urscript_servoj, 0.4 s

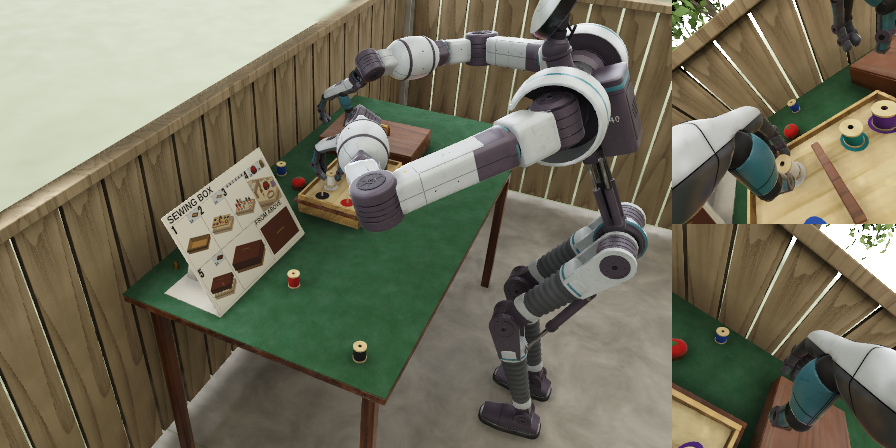R joints 99 40 -79 97 46 -72 60, 839 -130 149, 0 -1 -100, 100 0 0, 58, tips 21 19 153, 30 97 155, 6 97 154. L joints 93 48 -80 115 37 -74 71, 724 133 103, 2 -1 -100, -100 0 -2, 24, tips 21 -33 153, 30 -80 155, 5 -75 154. Torso joints 450. Base. Camera -83 1699 1158, 37 -73 -58, -89 -45 1
servoj([1.7329, 0.6978, -1.3749, 1.6891, 0.7982, -1.2556, 1.0473]) # right
rq_move(130) # right
set_thumb([0.021, 0.019, 0.153]) # right
set_index([0.030, 0.097, 0.155]) # right
set_middle([0.006, 0.097, 0.154]) # right
servoj([1.6160, 0.8368, -1.4016, 1.9986, 0.6504, -1.2942, 1.2367]) # left
rq_move(204) # left
set_thumb([0.021, -0.033, 0.153]) # left
set_index([0.030, -0.080, 0.155]) # left
set_middle([0.005, -0.075, 0.154]) # left
set_torso([0.450])
set_base([0.000, 0.000, 0.0000])

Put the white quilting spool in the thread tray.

set_thumb([0.021, 0.018, 0.153]) # right
servoj([1.6037, 0.8348, -1.4041, 1.9922, 0.6367, -1.2848, 1.2391]) # left
rq_move(237) # left
set_thumb([0.021, -0.041, 0.151]) # left
set_index([0.030, -0.075, 0.153]) # left
set_middle([0.006, -0.074, 0.154]) # left
set_base([0.000, 0.000, -0.0002])
